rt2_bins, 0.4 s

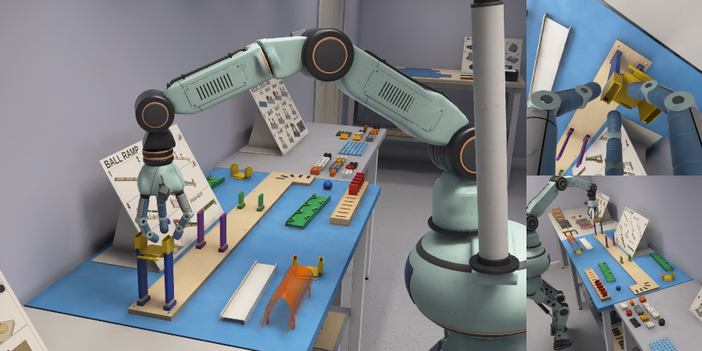R 537 296 183, -4 -4 -100, 100 1 -4, 34, tips 0 -25 147, 21 13 147, -21 12 146. Base. Camera -7 1372 679, 28 -91 -30, -95 -30 2

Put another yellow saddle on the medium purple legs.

0 94 92 143 129 126 133 181 128 128 128 128 128 128 128 128 128 128 128 128
